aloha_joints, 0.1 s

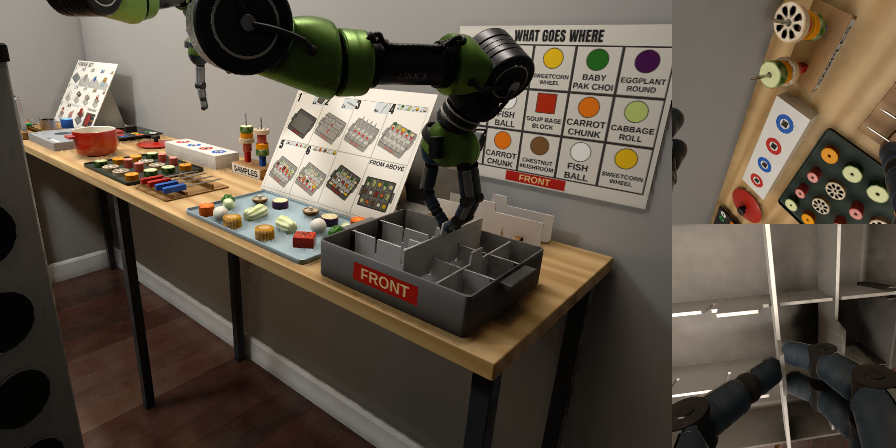R joints 42 1 88 30 -104 68, 379 -431 111, -5 -10 -99, -26 -96 11, 0, tips 0 -9 144, 12 7 146, -12 6 146. L joints 5 30 70 -4 -108 -1, 705 293 252, 53 10 -84, -84 -5 -54, 126, tips 0 75 145, 12 -74 147, -12 -74 147. Torso joints 816. Base. Camera -344 -616 369, 83 44 -35, 47 -88 1
[0.096, 0.529, 1.226, -0.062, -1.881, -0.015, 1.00, 0.000, 0.075, 0.145, 0.012, -0.074, 0.147, -0.012, -0.074, 0.147, 0.726, 0.015, 1.541, 0.532, -1.821, 1.180, 0.00, 0.000, -0.009, 0.144, 0.012, 0.007, 0.146, -0.012, 0.006, 0.146, 0.816, 0.000, 0.000, 0.000]

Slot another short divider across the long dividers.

[0.096, 0.529, 1.226, -0.062, -1.881, -0.015, 1.00, 0.000, 0.075, 0.145, 0.012, -0.074, 0.147, -0.012, -0.074, 0.147, 0.731, 0.007, 1.489, 0.529, -1.755, 1.134, 0.00, 0.000, 0.002, 0.139, 0.012, -0.002, 0.142, -0.012, -0.002, 0.142, 0.816, 0.000, 0.000, 0.000]
